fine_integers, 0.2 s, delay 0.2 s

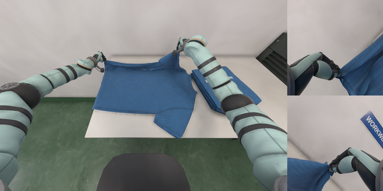R 749 -221 190, 49 -2 -87, 87 -4 49, 0, tips 13 34 106, 18 43 106, 3 40 106. L 781 284 97, 62 -10 -78, -77 13 -62, 0, tips 12 -35 104, 18 -41 105, 3 -39 105. Base. Head 0 45. Camera 162 0 518, 58 0 -82, 0 -100 0
74950,-22113,19042,19717,18861,4913,0,1255,3415,10553,1837,4312,10570,277,4019,10619,78052,28425,9666,-16917,19994,-7002,0,1227,-3497,10437,1840,-4107,10520,338,-3946,10482,0,0,0,-17,7838

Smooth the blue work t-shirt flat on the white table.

69626,-21927,18047,20074,19191,4509,0,1994,7891,7484,1444,1422,8771,516,2416,9557,76507,28512,9568,-17024,20143,-6768,0,1982,-7651,7450,1340,-1213,8614,485,-2495,9513,11,-2,0,-17,7819
